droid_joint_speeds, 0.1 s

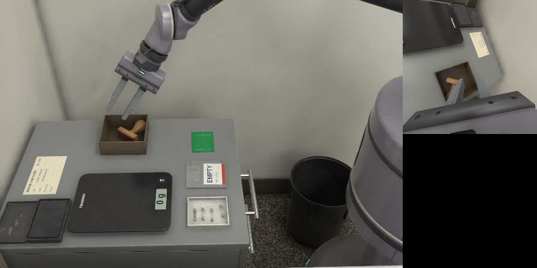R joints -16 75 55 37 39 20, 683 295 100, 27 49 -83, 70 50 52, 32. Torso joints 37. Camera -54 767 757, 52 -55 -66, -72 -69 0

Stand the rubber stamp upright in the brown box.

[-0.23, 0.07, -0.25, -1.40, -0.04, -0.02, 0.71, 0.000]
